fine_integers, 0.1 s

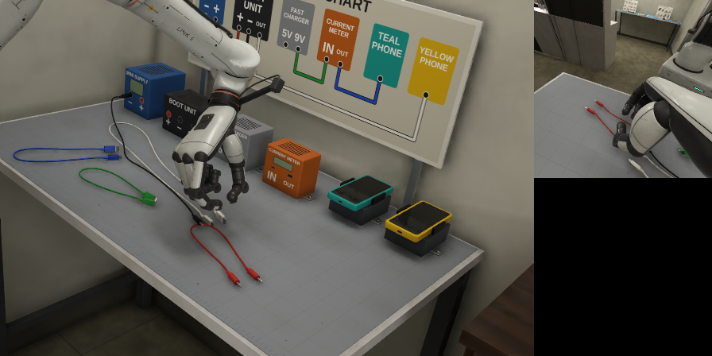R 597 -59 83, 20 -38 -90, -92 -39 -4, 7, tips 25 46 155, 25 87 157, 9 62 105, -14 57 94, -30 55 84. Base. Camera 128 -1012 674, 45 78 -44, 89 -44 14
59697,-5914,8253,23893,-15989,5666,748,2459,4578,15472,2493,8749,15650,893,6163,10512,-1382,5722,9392,-3046,5549,8432,0,0,0

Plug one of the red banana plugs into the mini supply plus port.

59803,-10658,6494,22732,-16725,5475,715,2465,4585,15471,2486,8696,15627,867,6232,10519,-1386,5728,9319,-3020,5561,8430,16,9,-2
